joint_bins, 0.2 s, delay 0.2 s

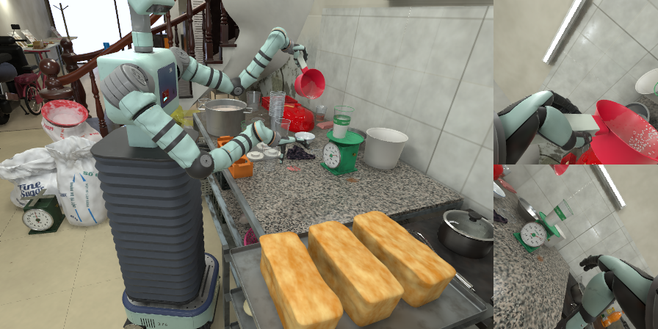R joints 41 12 -47 84 9 -62 61, 563 34 226, 45 6 -89, 82 37 44, 81, tips 13 -23 96, 18 101 97, 3 101 98. L joints 54 33 13 88 23 -109 54, 598 473 528, 31 34 -89, -70 -54 -46, 27, tips 13 -18 105, 18 -57 105, 3 -58 105. Torso joints 372. Base. Camera 431 -1016 731, -5 88 -47, 100 7 3

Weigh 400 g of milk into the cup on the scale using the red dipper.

128 128 128 128 128 128 128 255 128 128 128 128 128 128 128 128 128 116 124 153 155 142 98 128 37 128 128 128 128 128 128 128 128 128 128 128 128 128
